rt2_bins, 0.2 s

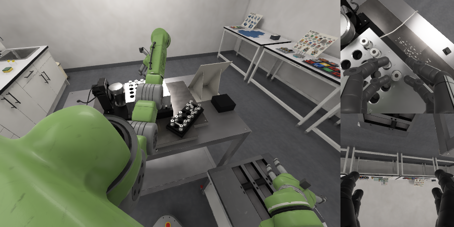R 500 -168 1178, 79 -22 -57, 28 96 0, 126, tips 18 -74 147, 18 74 147, -18 74 147, -18 -74 147. L 548 668 1261, -9 49 -87, 98 19 0, 28, tips 18 22 147, 18 -22 147, -18 -20 146, -18 20 146. Base. Head 42 46. Camera 94 57 1683, 51 46 -72, 67 -74 0

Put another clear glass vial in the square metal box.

0 128 128 128 128 128 128 0 128 128 128 128 128 128 128 128 128 128 128 128 136 104 143 128 128 114 199 128 128 128 128 128 128 128 128 128 128 128 128 128 128 128 128 128
